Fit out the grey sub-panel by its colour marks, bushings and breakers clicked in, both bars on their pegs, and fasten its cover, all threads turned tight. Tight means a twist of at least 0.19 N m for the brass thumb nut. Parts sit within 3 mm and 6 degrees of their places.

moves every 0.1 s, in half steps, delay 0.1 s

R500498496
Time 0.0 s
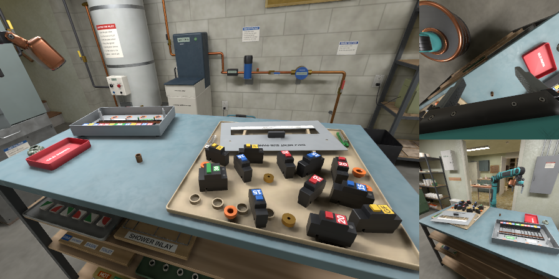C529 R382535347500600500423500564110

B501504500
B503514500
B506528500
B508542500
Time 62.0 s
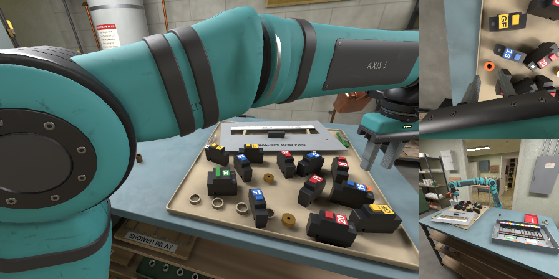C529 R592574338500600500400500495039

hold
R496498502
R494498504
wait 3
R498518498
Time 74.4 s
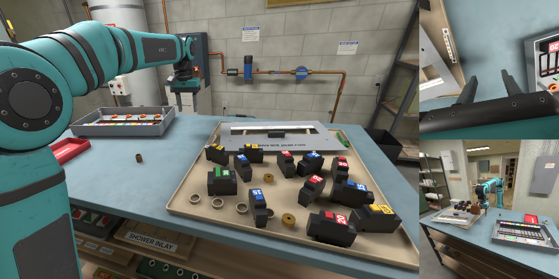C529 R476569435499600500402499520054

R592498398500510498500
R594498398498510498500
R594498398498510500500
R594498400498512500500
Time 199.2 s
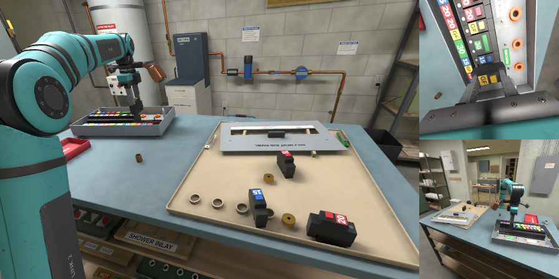C529 R412563461500600500513500599044

hold
hold
R504496494
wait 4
R500510496
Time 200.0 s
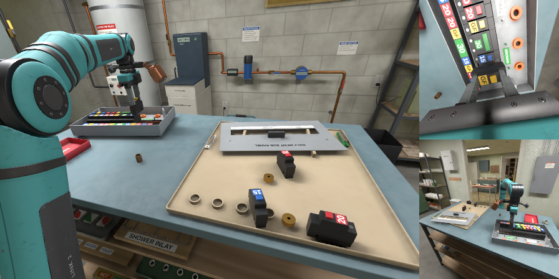C529 R413563460500600500513500599044

R502526496
R502550496
R502564498
R500560496
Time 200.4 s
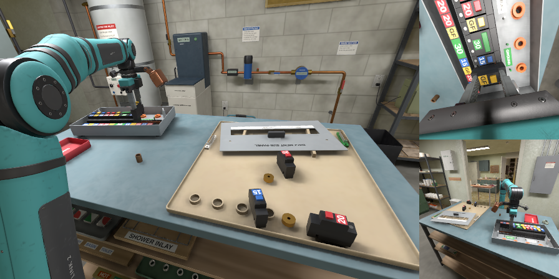C529 R413569460500600500513500599044

R498546496
R498530496
R500528498
R500530498
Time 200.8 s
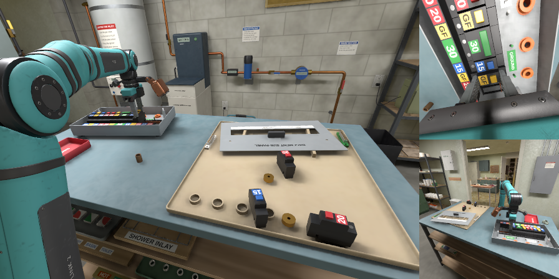C529 R413578460500600500513500599044

R500534498
R500536496
R500544498
R500546498
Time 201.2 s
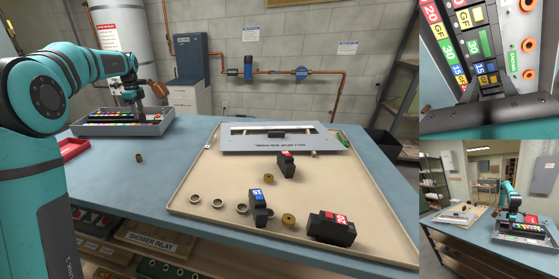C529 R413580460500600501513499599044

R500544498
R500530498
R500514498
R500502498
R500492498
R500490498
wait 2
R500490496498500500510
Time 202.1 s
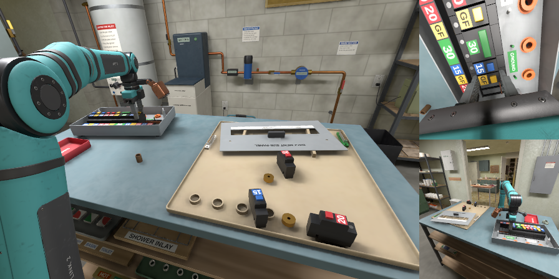C529 R413580460500600501513499599044

R500490498498500500509
hold
hold
R502494496
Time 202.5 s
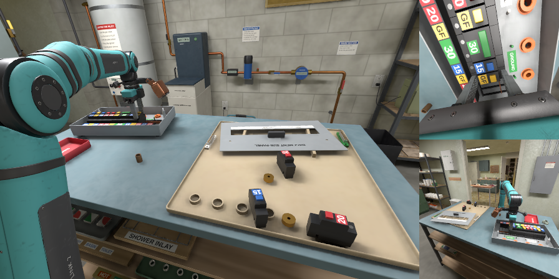C529 R413579460500600500513500599053

R502476494
R507456489
R526444468
R552446444500498500500
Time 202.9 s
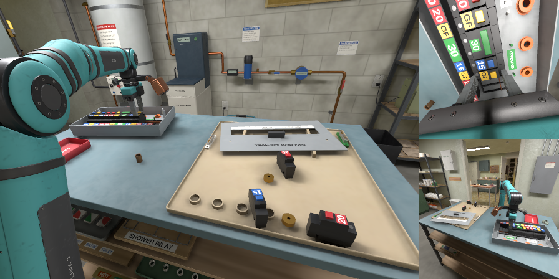C529 R413575460500600500513500599053

R576460416500496500500
R587476405500492500500
R590490398500490500500
R592494398500488500500
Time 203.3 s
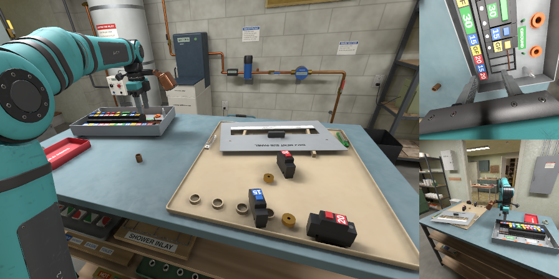C529 R427569446500600500510500600053

R594496396500486500500
R594496396500484500500
R592496396500480500500
R592496396500478498500
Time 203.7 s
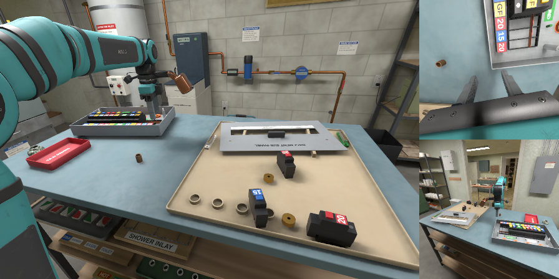C529 R443569428499600500501500600053

R592496396500474498500
R594498396500472498500
R592498398500470498500
R592498398500468498500
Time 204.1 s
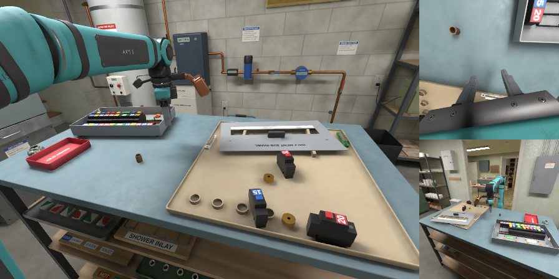C529 R460569410499600500484500599053

R592496398500466498500
R594496396500462500500
R594496396500460500500
R592498396500458498500
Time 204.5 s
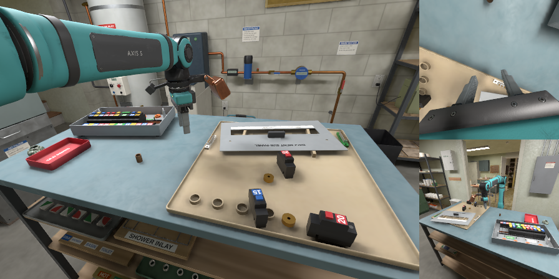C529 R477569392499600500463500593053

R592498398500458498500
R592498398500456498500
R594498398500458498500
R594498398500460498500
